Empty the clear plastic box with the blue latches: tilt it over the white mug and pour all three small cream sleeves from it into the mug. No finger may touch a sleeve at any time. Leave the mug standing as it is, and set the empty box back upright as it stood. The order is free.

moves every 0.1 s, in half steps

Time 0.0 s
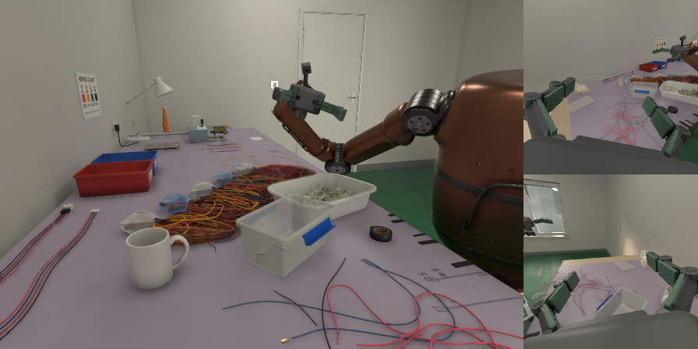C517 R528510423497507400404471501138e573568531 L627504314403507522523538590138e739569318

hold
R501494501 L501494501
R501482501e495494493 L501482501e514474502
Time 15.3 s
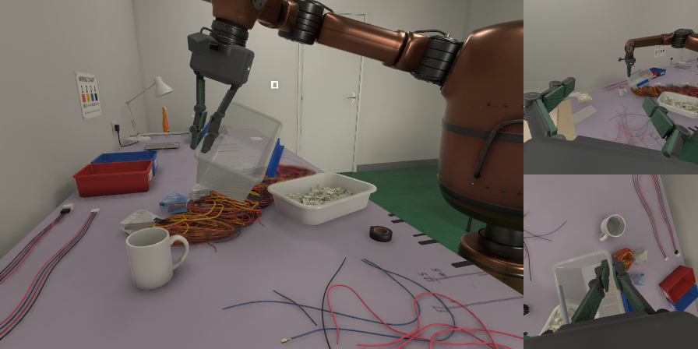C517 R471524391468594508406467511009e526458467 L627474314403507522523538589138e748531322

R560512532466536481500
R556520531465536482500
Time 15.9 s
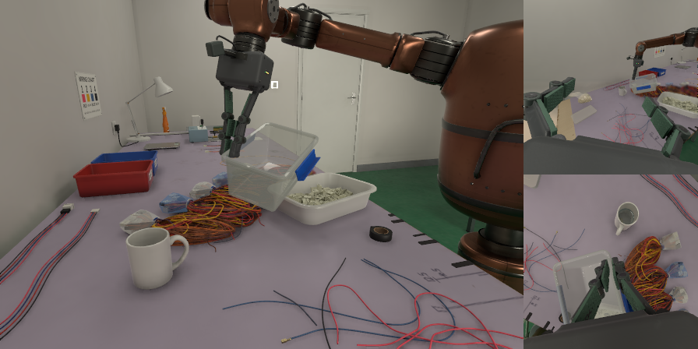C517 R484529397479597485412488546009e529459488 L627474314403507522523538589138e748531322

R535572520461532493500
R528596519464530495500
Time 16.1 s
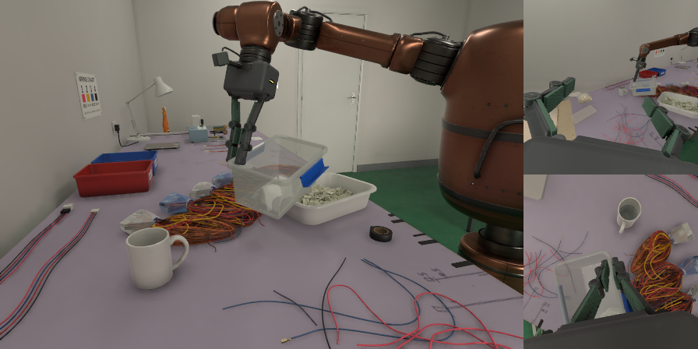C517 R487534399479595477416495555009e531459495 L627474314403507522523538589138e748531322

R524616516467526495500
R516630512476518497500
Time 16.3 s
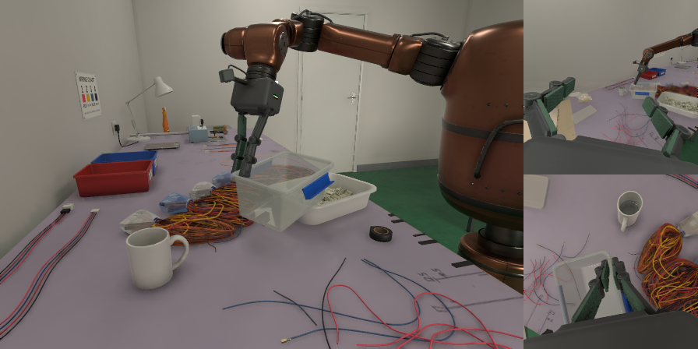C517 R489542400478593470421501561009e533460499 L627473314403507522523538589138e748531322

R509632508484512497500
R504618504
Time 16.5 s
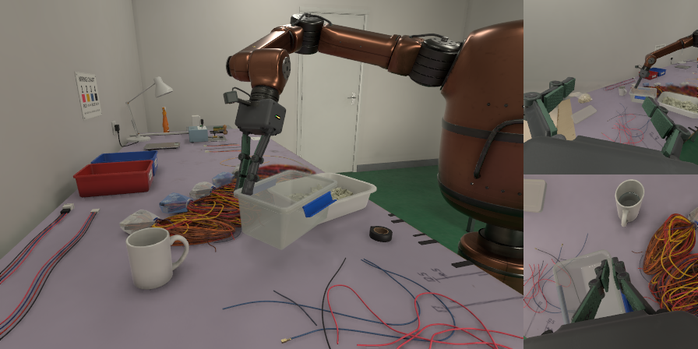C517 R490552401477591465423505564009e533461500 L627474314403507522523538589138e748531322

R503596503
R501568501500500500500
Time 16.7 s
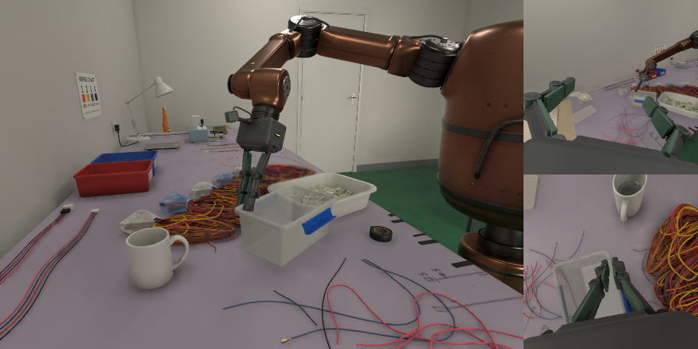C517 R490559401477591464424507565009e531463498 L627474314403507522523538589138e748531322

R501542501
hold
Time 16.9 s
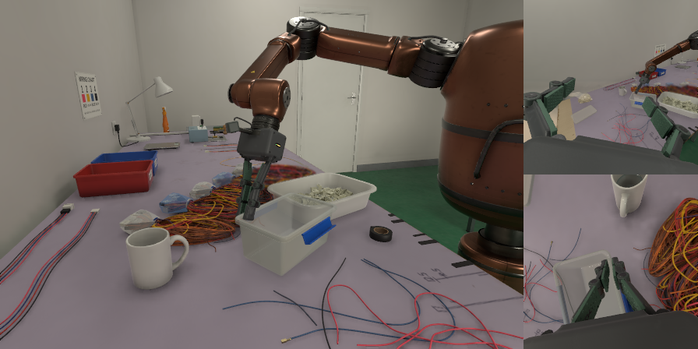C517 R490565401477591464424506565009e531464497 L627474314403507522523538589138e748531322

R501508501
R501504501
